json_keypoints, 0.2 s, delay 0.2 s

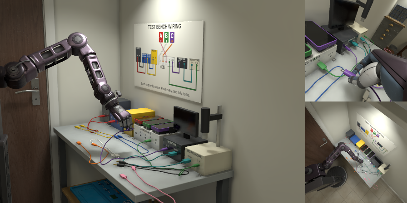R -27 -633 110, 16 -28 -95, -87 -48 0, 0, tips 14 30 105, 13 47 105, 5 38 52, -9 36 47, -18 35 43. Base. Camera -1514 -351 523, 95 -25 -19, -26 -97 0
{"arm": {"points": [-45.9, -600.2, 223.7, -18.2, -628.5, 110.0, -36.1, -638.3, 109.9], "thumb": [13.7, 29.6, 104.7], "index": [13.4, 47.5, 105.1], "middle": [5.4, 37.7, 52.3], "ring": [-8.8, 35.9, 47.1], "little": [-18.1, 34.7, 43.0]}, "base": [0.0, 0.0, 0.000]}

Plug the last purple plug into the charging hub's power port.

{"arm": {"points": [-71.6, -637.9, 187.9, -51.5, -671.8, 74.1, -70.8, -677.1, 74.1], "thumb": [15.8, 44.5, 99.7], "index": [16.1, 33.0, 99.2], "ring": [-9.0, 36.1, 46.7], "little": [-17.8, 34.7, 43.0]}, "base": [0.1, -0.1, 0.000]}
